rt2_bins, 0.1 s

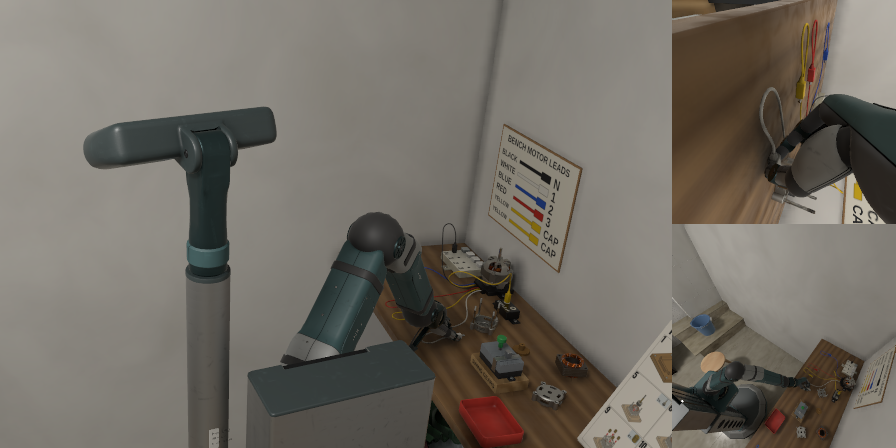R 407 -572 13, -16 -76 -64, 98 -18 -3, 1, tips 16 35 123, 16 58 124, 7 44 65. Base. Camera -789 380 943, 82 -41 -40, -42 -90 7

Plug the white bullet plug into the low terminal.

0 128 127 136 136 118 119 255 128 128 128 128 128 128 128 128 128 128 128 128
